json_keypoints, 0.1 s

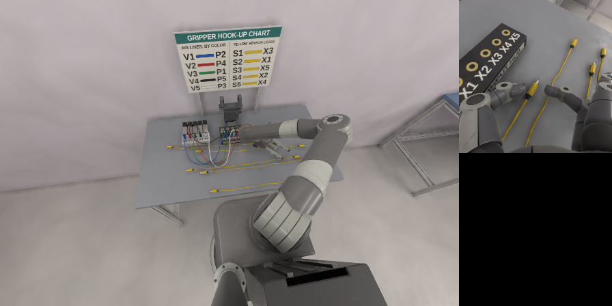R 578 -219 877, 20 -70 -69, -91 -39 14, 32, tips 0 -29 158, 30 122 159, 0 26 160, -30 124 157. Base. Camera 7 146 1761, 51 -8 -86, -15 -99 0
{"arm": {"points": [554.6, -134.8, 960.2, 601.7, -208.4, 873.9, 554.6, -228.7, 881.1], "thumb": [0.0, -28.8, 157.6], "index": [30.3, 122.4, 159.1], "middle": [0.0, 26.3, 160.0], "ring": [-30.3, 124.4, 157.3]}, "base": [0.0, 0.0, 0.000]}

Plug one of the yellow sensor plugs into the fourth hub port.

{"arm": {"points": [554.6, -134.9, 949.0, 601.9, -208.4, 862.8, 554.6, -228.8, 869.9], "thumb": [0.0, -29.0, 157.6], "index": [30.3, 125.4, 156.2], "middle": [0.0, 26.5, 159.9], "ring": [-30.3, 124.6, 156.6]}, "base": [-0.2, 0.0, 0.000]}
